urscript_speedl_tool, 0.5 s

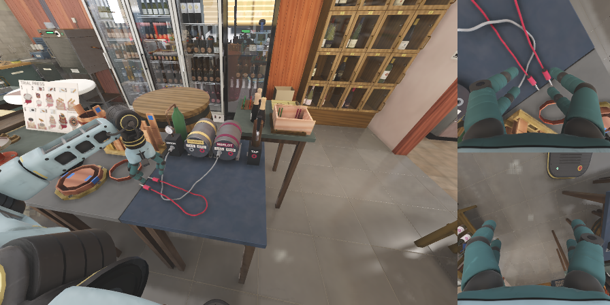R 491 197 38, 0 100 0, -89 0 45, 112, tips 19 -66 131, 19 66 131, -19 66 131, -19 -66 131. L -292 424 388, 1 100 0, -80 1 -59, 46, tips 19 31 131, 19 -31 131, -19 -32 131, -19 31 131. Base. Head 27 40. Camera 530, 0 64 77, 100 0 0

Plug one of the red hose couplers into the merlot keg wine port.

speedl(in_tool([-0.001, 0.000, 0.000, 0.00, 0.00, 0.00]), a=5) # right
rq_move(0) # right
set_thumb([0.000, 0.000, 0.000]) # right
set_index([0.000, 0.000, 0.000]) # right
set_middle([0.000, 0.000, 0.000]) # right
set_ring([0.000, 0.000, 0.000]) # right
speedl(in_tool([-0.016, 0.029, 0.001, 0.01, -0.01, -0.03]), a=5) # left
rq_move(149) # left
set_thumb([0.000, 0.000, 0.000]) # left
set_index([0.000, 0.000, 0.000]) # left
set_middle([0.000, 0.000, 0.000]) # left
set_ring([0.000, 0.000, 0.000]) # left
set_base([0.000, 0.000, 0.000])
set_head([0.00, 0.00])
